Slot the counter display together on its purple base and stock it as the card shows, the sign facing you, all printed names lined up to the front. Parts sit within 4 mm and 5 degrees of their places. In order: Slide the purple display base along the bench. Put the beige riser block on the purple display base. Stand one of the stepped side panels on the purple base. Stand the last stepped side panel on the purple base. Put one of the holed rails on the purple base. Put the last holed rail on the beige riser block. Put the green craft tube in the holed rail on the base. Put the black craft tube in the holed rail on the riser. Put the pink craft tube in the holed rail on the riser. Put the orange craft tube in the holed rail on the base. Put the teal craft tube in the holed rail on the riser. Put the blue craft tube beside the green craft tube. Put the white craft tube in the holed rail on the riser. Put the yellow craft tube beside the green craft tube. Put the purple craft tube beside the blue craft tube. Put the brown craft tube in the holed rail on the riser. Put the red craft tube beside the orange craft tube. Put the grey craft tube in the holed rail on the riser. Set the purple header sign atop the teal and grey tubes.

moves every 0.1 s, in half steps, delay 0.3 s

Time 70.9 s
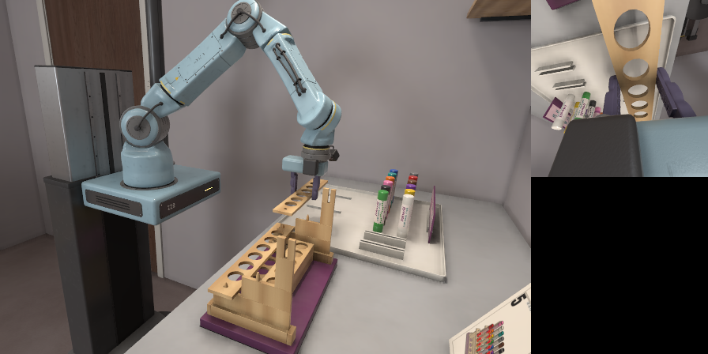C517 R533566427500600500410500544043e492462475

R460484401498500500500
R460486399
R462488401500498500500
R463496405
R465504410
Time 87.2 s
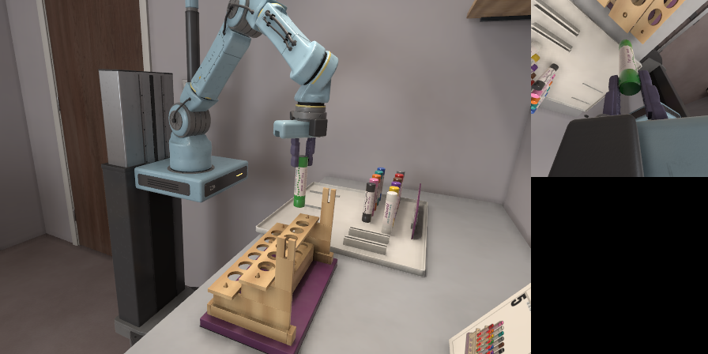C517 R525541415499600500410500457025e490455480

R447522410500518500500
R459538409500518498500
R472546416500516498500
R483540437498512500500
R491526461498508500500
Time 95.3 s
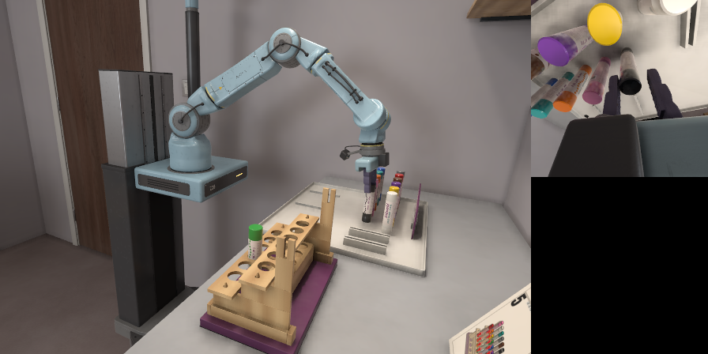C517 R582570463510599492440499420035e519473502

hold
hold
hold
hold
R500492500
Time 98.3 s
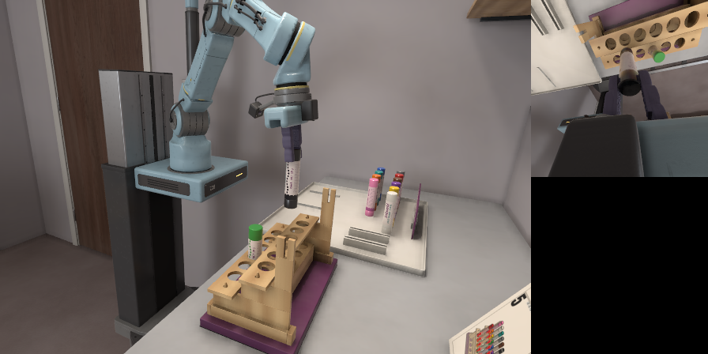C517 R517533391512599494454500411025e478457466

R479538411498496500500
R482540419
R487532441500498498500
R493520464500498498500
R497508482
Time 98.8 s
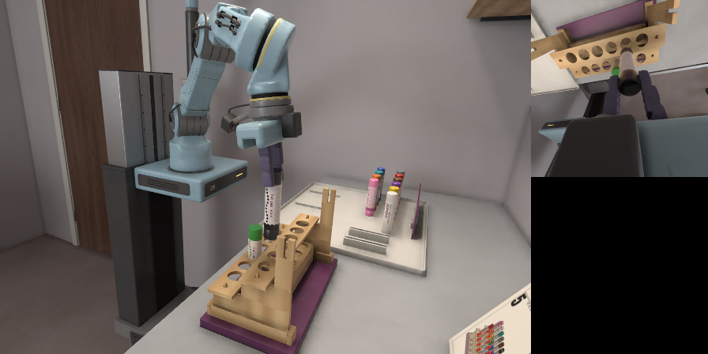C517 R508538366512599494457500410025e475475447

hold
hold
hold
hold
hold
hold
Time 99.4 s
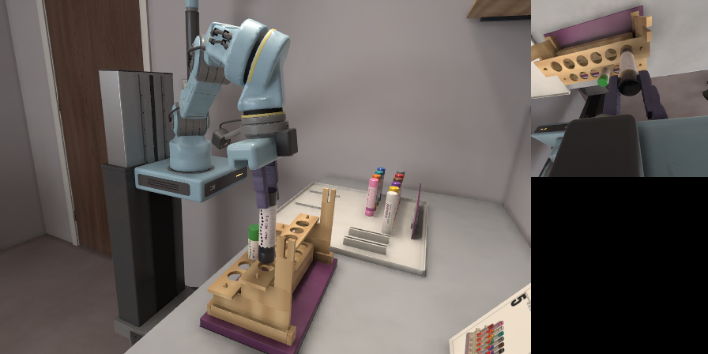C517 R507542359513599494458500409025e474487439

R500506504490498497500
R499512508480496496500
R497512510484496495500
R498514506492498497500
R499512508
R497506512
R498506502506500504500
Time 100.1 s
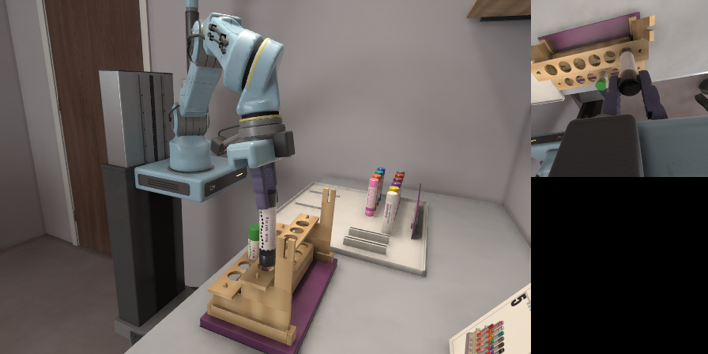C517 R507544360516598485460492409025e472478444

R503512490512500505500
R505524484515500507500
R505534486514500505500
R503542492510500503500
R500544496
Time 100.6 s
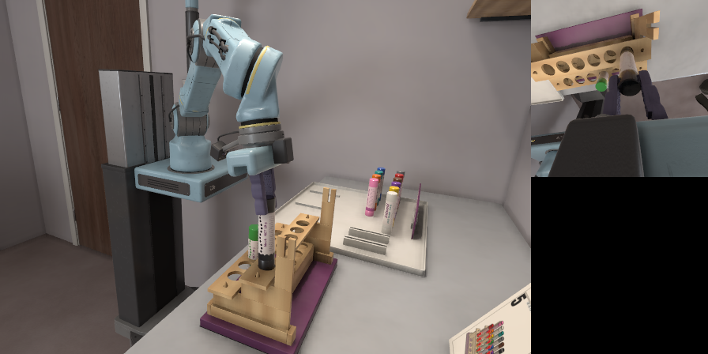C517 R507547361515598488460494408025e473480443

R500532500
R500520500
R500512500
R500508500
hold
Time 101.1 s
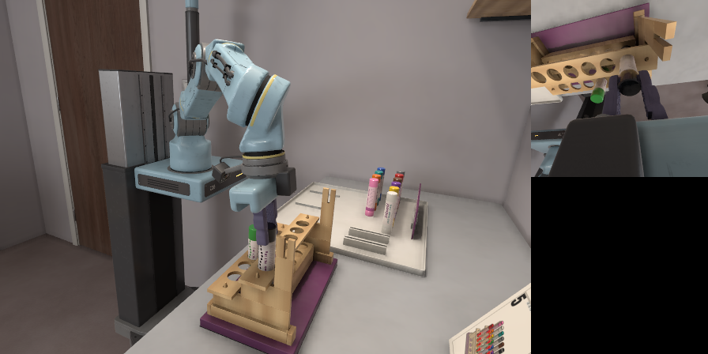C517 R507557359512599495460500408025e475492437

hold
R500500500500500500514
R500500500500500500508
hold
hold
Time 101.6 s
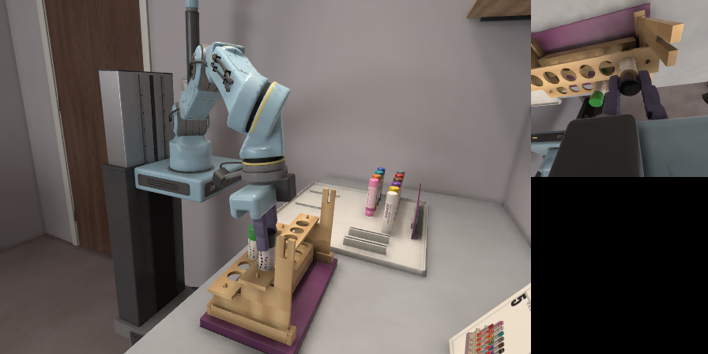C517 R507559359512599495460500408025e475492437

hold
hold
R500496504
R502490506
R502468504
R502452506500502500505
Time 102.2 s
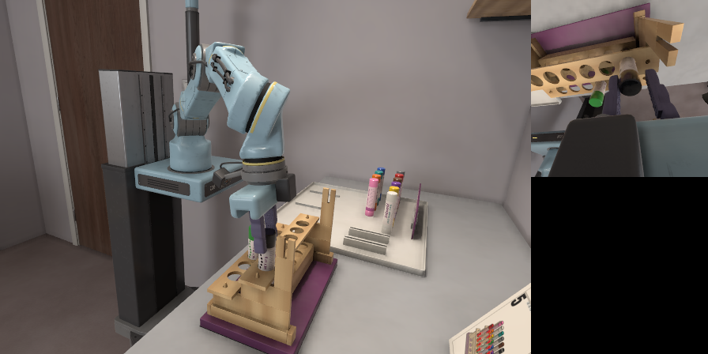C517 R507559359512599495460500408033e475492437

R509456533500510500500
R515474567502518500500
R523480587502522502497e523414566
R527482592502522502500e528424572
R537488595504522502500e527434570
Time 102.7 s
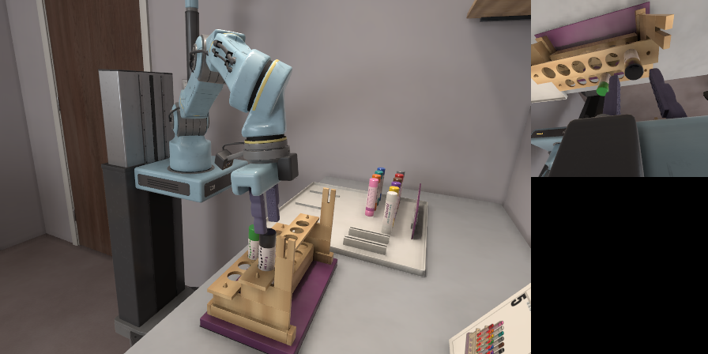C517 R508551362512599494457500410038e475485441

R543492595504522502500e529448566
R549500585502524502500
R552506576504530502500
R558510574504532502500
R566514577504530502500
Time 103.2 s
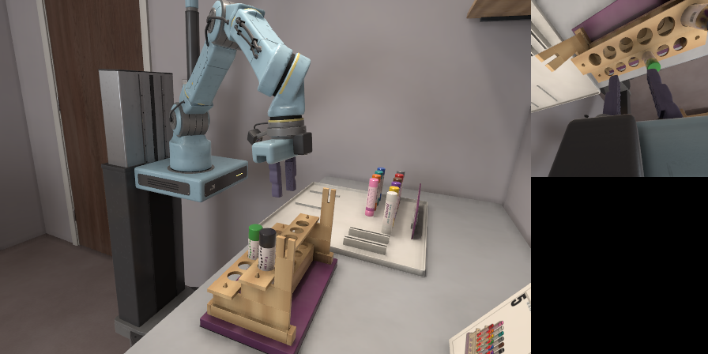C517 R517546388510599494439501421035e482465460

R570516579504526502500
R570516579504526502500
R570516579502528502500
R570516579502528502500
R570516579504526502500
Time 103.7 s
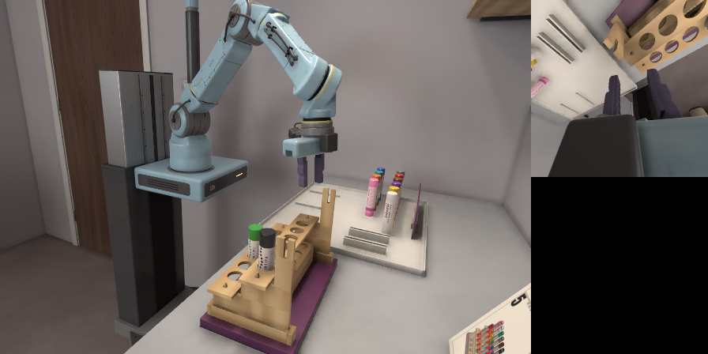C517 R534549409507600495419502441035e493461474

R570516579504526502500
R570516577502526502500
R570516579502526500500
R568516579504528500500
R570516579504528502500
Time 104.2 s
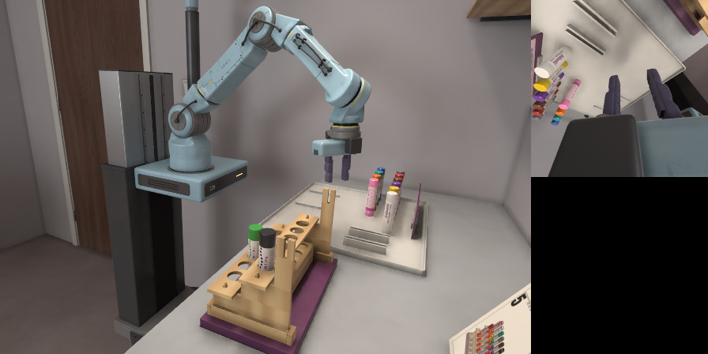C517 R553554431503600496406502465035e506463488

R570516577502526502500
R572518581504526502500
R568516577504526502500
R566516575502526500500
R555512564502522500500
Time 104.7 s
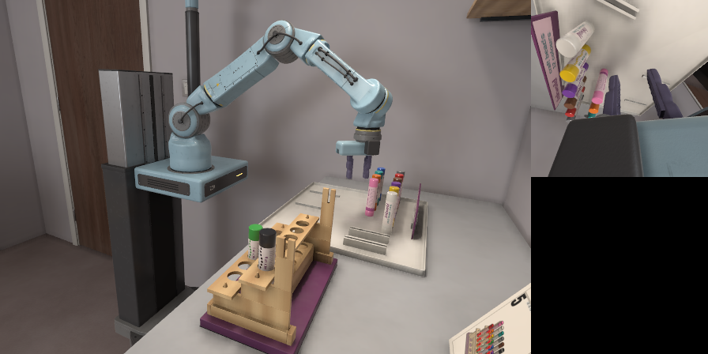C517 R573558453501600498400501490035e517470502

R537508543502514500500
R520506523502508500500
R509502511
R502500502
hold
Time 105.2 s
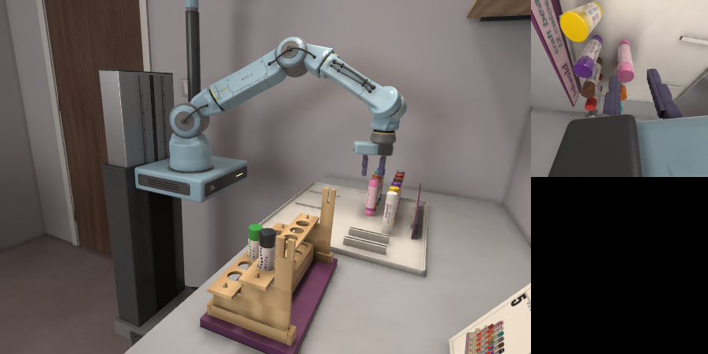C517 R589562470500600499401500512035e525479512

hold
hold
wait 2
R500512500
R500524498
R500532498500500502500
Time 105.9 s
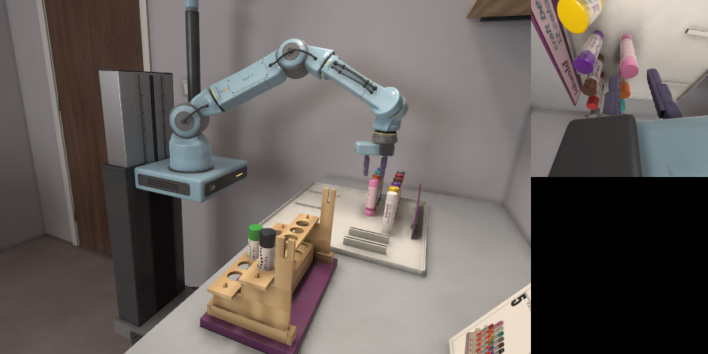C517 R590562472500600500401500513035e526480512

R500532498
R500526500
R498516500
R498506500
hold
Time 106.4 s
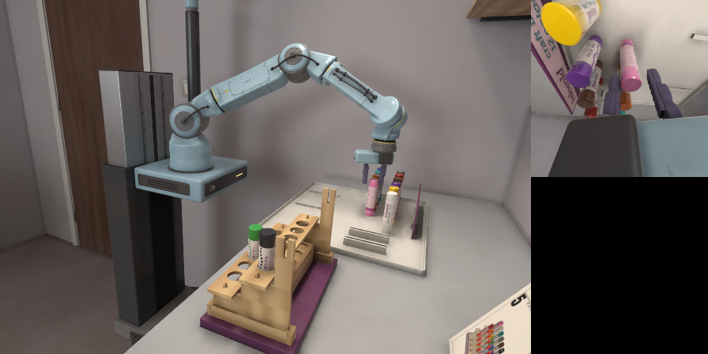C517 R590569471499600500401499513035e528483511

hold
R500500500500500500465
hold
hold
hold
hold
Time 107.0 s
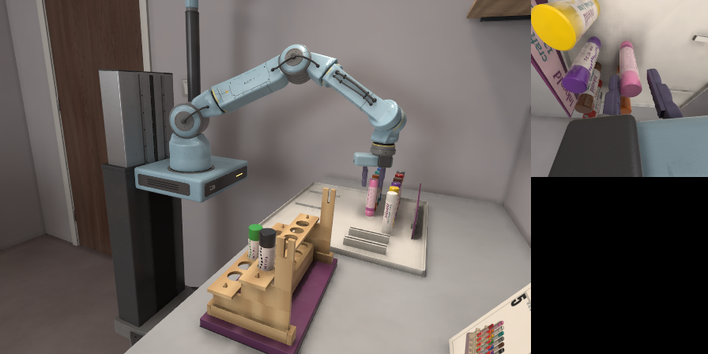C517 R590570471499600500401499513034e528484511

hold
R500492500
R500482500
R500468500
R492458497500498500500e490480507
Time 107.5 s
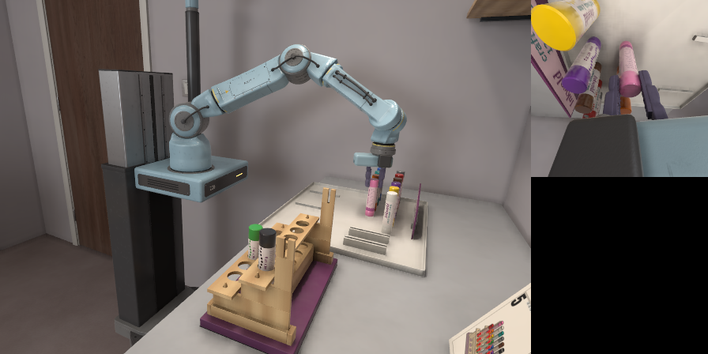C517 R590570471499600500401499513025e528484511

R459460483500488500500
R423468466500476500500
R408470451500472500500
R414472446500474502500
R423474442500472502500
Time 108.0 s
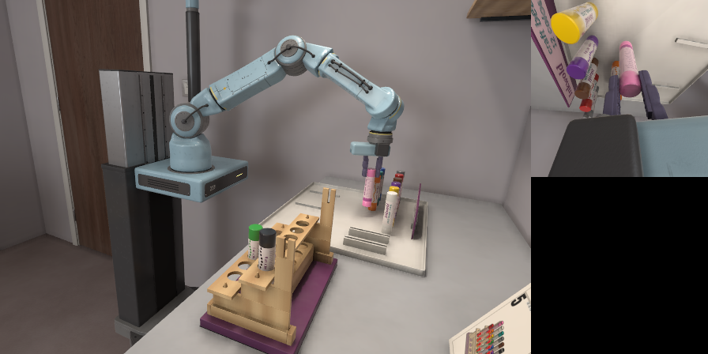C517 R583561469500600500400500506025e524477512

R433476437500472500500
R439474430500468500500
R442472422498466500500
R446472418500468500500
R443470412500470500500
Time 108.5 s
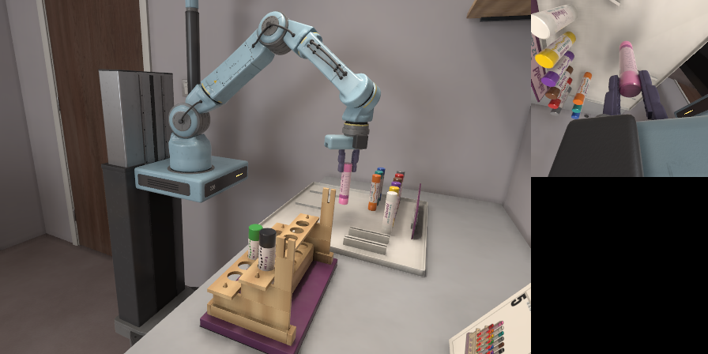C517 R562554453500600500402500479025e511463503

R443470410500470500500
R445472414498470500500
R445472414498468500500
R443470412500468500500
R448474420500468500500
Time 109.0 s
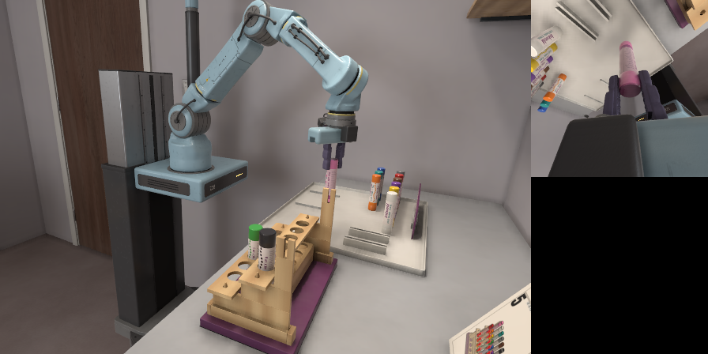C517 R546546430500600500413500451025e501459488

R452478423498466500500
R457488431498470500500
R463498441500476500500
R473512458500482500500
R484522477500488500500
